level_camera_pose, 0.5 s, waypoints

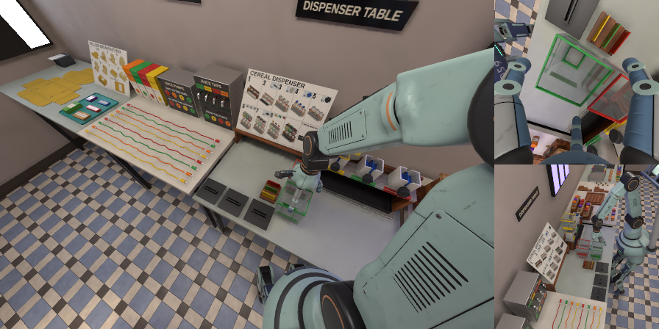R 190 559 282, 0 100 -1, 46 1 89, 142, tips 0 -81 146, 71 41 146, -70 40 147. Base. Camera 721, 0 81 59, 100 0 0
R547640321500600499546501589142t500500500i500500500m500500500 B500500500

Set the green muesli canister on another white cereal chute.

R548649320500600500547500588142t500500501
